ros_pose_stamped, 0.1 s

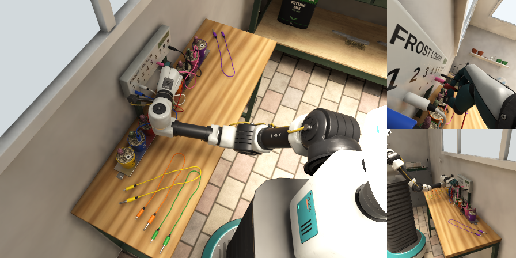R 444 -580 195, 8 -77 -63, -26 -63 73, 0, tips 19 35 106, 19 56 108, 6 45 62, -10 44 56, -22 42 51. Base. Camera 293 168 1064, 4 -50 -86, -100 -6 -1
pose: {position: {x: 0.4437, y: -0.5803, z: 0.1949}, orientation: {x: 0.898, y: -0.103, z: 0.095, w: 0.418}}
gripper: {position: 0.0000}
thumb: {thumb_x: 0.0191, thumb_y: 0.0355, thumb_z: 0.1057}
index: {index_x: 0.0186, index_y: 0.0561, index_z: 0.1076}
middle: {middle_x: 0.0063, middle_y: 0.0449, middle_z: 0.0624}
ring: {ring_x: -0.0099, ring_y: 0.0436, ring_z: 0.0557}
little: {little_x: -0.0217, little_y: 0.0422, little_z: 0.0508}
base: {forward: 0.0000, left: 0.0000, turn_left: 0.000}

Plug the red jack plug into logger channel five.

pose: {position: {x: 0.4439, y: -0.5803, z: 0.1946}, orientation: {x: 0.898, y: -0.102, z: 0.095, w: 0.417}}
thumb: {thumb_x: 0.0200, thumb_y: 0.0435, thumb_z: 0.1017}
index: {index_x: 0.0206, index_y: 0.0480, index_z: 0.1026}
middle: {middle_x: 0.0063, middle_y: 0.0449, middle_z: 0.0616}
ring: {ring_x: -0.0100, ring_y: 0.0432, ring_z: 0.0552}
little: {little_x: -0.0213, little_y: 0.0422, little_z: 0.0509}
base: {forward: -0.0002, left: -0.0001, turn_left: 0.000}
